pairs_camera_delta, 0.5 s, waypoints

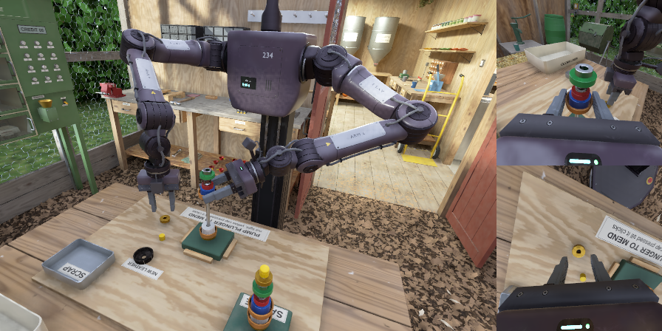R -262 127 760, -4 89 45, 99 -2 14, 44. L -108 69 635, -91 39 -12, -30 -45 84, 48. Base. Camera 540, 5 -89 -45

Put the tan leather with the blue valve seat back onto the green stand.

R: position x=+0 y=+1 z=+1 | L: position x=-2 y=+35 z=+18 grip=-7 | base forward=+0 left=+0 turn_left=+0.0
